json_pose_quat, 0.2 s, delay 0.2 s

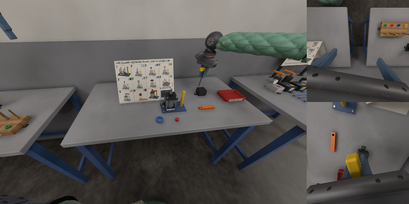R 831 -257 191, 0 0 -100, 78 62 0, 17. L 546 655 448, 0 0 -100, 0 100 0, 110. Base. Camera 144 11 508, 76 8 -65, 10 -99 0
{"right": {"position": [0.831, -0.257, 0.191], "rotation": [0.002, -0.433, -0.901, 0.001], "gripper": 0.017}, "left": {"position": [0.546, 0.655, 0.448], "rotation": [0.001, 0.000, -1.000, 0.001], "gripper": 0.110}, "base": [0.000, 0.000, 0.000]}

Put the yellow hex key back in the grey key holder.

{"right": {"position": [0.879, -0.307, 0.142], "rotation": [0.000, -0.616, -0.788, -0.003], "gripper": 0.000}}
